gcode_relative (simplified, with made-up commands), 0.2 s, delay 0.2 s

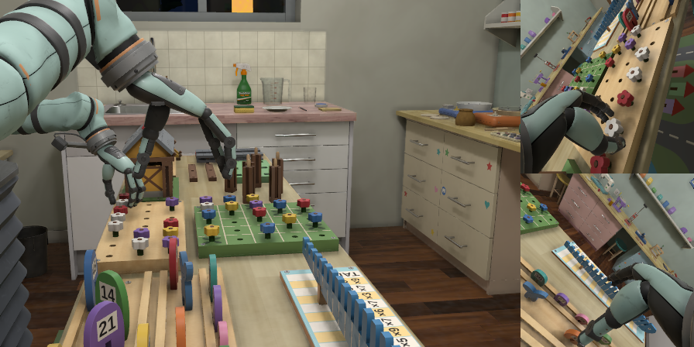R 431 -183 198, 0 0 -100, 100 0 0, 81, tips 13 -10 103, 18 89 104, 3 90 105. L 310 325 26, 0 0 -100, -86 51 0, 35, tips 13 -16 104, 20 -63 105, 6 -64 106. Base. Camera 424 -813 334, 15 96 -22, 99 -15 0

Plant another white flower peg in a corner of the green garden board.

T2 G91 G1 X0.2 Y1.1 Z-1.4 A0.0 B0.0 C0.0 S17.7
T2 M100 (thumb) 0.7 -10.9 0.0
T2 M100 (index) 0.0 11.1 0.0
T2 M100 (middle) -1.0 12.6 0.1
